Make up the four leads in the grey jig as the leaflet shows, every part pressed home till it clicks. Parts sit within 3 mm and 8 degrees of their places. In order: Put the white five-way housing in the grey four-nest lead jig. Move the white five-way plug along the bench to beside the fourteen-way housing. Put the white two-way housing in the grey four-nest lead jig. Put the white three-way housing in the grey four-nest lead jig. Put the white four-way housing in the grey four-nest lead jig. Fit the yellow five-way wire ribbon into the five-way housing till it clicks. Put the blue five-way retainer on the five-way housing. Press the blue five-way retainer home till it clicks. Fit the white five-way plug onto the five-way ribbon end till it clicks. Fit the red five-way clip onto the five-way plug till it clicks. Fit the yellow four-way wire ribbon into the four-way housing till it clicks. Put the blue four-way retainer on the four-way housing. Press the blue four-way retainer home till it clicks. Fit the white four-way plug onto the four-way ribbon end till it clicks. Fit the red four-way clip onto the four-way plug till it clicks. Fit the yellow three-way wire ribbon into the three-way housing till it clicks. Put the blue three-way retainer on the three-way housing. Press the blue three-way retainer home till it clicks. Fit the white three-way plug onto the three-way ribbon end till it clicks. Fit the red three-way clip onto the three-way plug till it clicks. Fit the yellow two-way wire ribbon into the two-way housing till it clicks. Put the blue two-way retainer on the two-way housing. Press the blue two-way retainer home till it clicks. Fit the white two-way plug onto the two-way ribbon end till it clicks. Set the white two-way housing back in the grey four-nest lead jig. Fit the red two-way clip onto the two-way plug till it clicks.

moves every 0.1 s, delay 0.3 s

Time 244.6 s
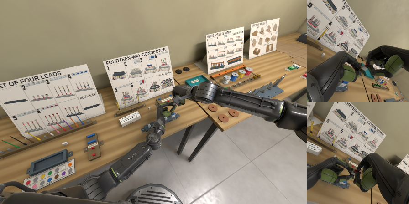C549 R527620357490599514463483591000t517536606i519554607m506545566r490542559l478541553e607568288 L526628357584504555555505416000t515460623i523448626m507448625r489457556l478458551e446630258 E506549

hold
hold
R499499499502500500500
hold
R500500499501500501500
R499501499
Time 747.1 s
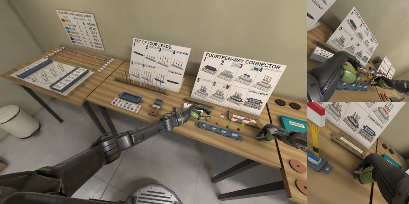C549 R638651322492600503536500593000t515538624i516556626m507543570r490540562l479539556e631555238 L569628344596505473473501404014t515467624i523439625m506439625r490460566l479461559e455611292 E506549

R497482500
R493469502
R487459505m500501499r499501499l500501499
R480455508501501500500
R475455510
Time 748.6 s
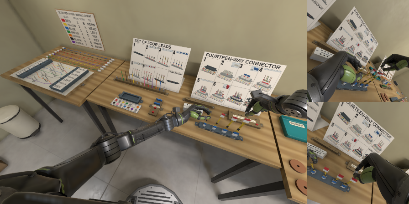C549 R600610336493600506539497592000t515538625i516556626m507544565r490542558l478541552e630548246 L569628344596505473473501404014t515467624i523439625m506439625r490460566l479461559e455611292 E506549

R452503507501501500500e484499540
R459508504501501499500e484501535 Le502498500
R476513502
R491516499
R499508499
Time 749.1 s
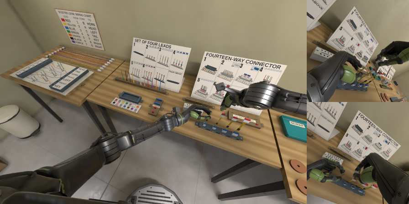C548 R573608343494600507540495591000t515538625i516556626m507544565r490542558l478541552e622544268 L568626345596505473473501404014t515467624i523439625m506439625r490460566l479461559e455608293 E506549

hold
R499499499501500500500
hold
hold
hold
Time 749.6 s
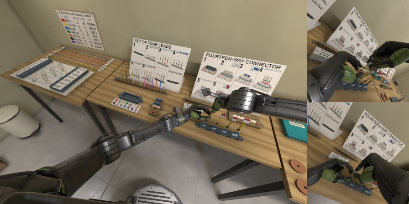C549 R570615341495600508540495591000t515538625i516556626m507544565r490542558l478541552e622548269 L569628343596505473473501404014t515467624i523439625m506439625r490460566l479461559e455611292 E506549

L499500499
Rt502509497i501492498r500501500 L499501499500499501500
hold
hold
hold
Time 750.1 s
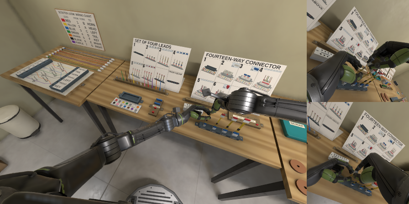C549 R570616341495600508540495591000t515538625i516556626m507544565r490542557l478541552e622549269 L569629344596506473473501404014t515467624i523439625m506439625r490460566l479461559e455611292 E506549

hold
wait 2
R500500499502500500500 Lt500496500i500505500m500505500
R501502499504499500500
R500502498504499499500 Lt500496500i500505500m500505500
Lt500496500i500505500m500505500
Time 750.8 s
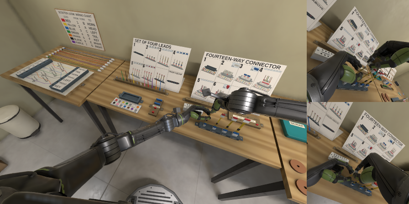C549 R570616341495600508540495591000t516538624i516557626m507544565r490542558l478541552e622549269 L569629344596506474474500404014t515467624i523439625m506439625r490460566l479461559e455611292 E506549

Li500505500m500505500
Lt500496500i500505500m500505500
Lt499500500i500502500m500501500
Lt500494498i499503498m500502498l500500499
L500498498t501489496i499505497m499504497r500500497l500500498
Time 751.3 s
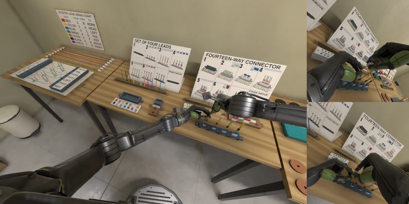C549 R570616341495599513539490591000t516538624i516557626m507544565r490542558l478541552e623550268 L569629344596506474474500404000t515462624i524447626m506447626r490460566l479461559e455611292 E506549

Lt502485494i498506497m499506497l501500497
L499498499t502487495r500500497
L499498499r500500497l501499497
Lt501491497i499506498m500504498r500500497
L499498499r500500497l500500498
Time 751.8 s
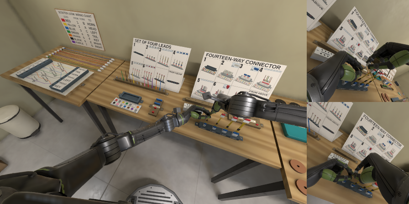C549 R570616341495599513539490591000t516538624i516557626m507544565r490542558l478541552e623550268 L569629343596506474474500404000t515460624i524448625m506448625r490460563l479461557e455611292 E506549

Lr500500497l500500498
Ll500500498
Lt501490496m500505498r500499498l500499498
Lt501494498i499504499m500503499r500499498l500499498
Lt500501500i500501500m499500500r499499498
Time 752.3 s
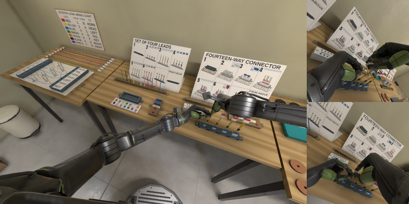C549 R570616342495599513540490591000t516538624i516557626m507544565r490542558l478541552e623550268 L569629343596506474474500404000t515457623i523449625m506450624r491460559l479460553e455611292 E506549

Lt500500501m499500500r499498500l500499500
Lt500499500r499499502l500500502
Lr500500503
Rt501507498i502490497 Lt500498499i499502499m501501499l501501502
Lt500498499
L498499499r500500501l500500501
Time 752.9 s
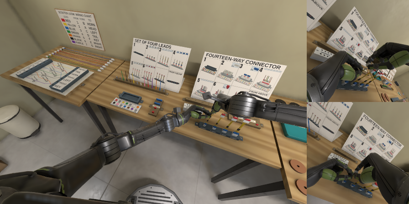C549 R570616342495599513540490591000t516538624i516557626m507544565r490542558l478541552e623550268 L569629343596506474474500404000t515458624i524449625m506449625r490458558l478459553e455611292 E506549

L497500500m500501500l500500501
L497500500
L497499500
hold
L498499499t500498500i500502500
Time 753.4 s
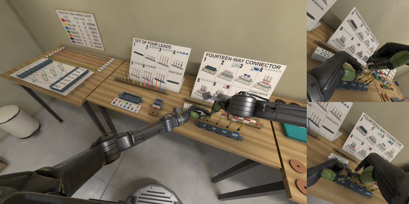C549 R570616342495599513540490591000t516538625i517556626m507544565r490542558l478541552e623550268 L569629344596506474474500404000t515459624i523449625m507449625r490459560l478460554e455611292 E506549

L499499499t500499500r500500501
Li500502500l501500501
Lr500500501
Lt500501500i500497500m500498500r500500502l500500502
Lt500505500i500498498m500493500r500501503l500501502
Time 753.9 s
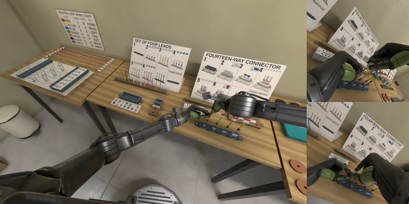C549 R570616342495599513540490591000t516538625i517556626m507544565r490542558l478541552e623550268 L568629344596506474474500404000t515459624i524449626m507450625r490459561l479460555e455611292 E506549

Lt500508500i501490500m500490500r500502503l500501503
Li500489501m500491501r500501503
Li500491501l500500502
hold
hold
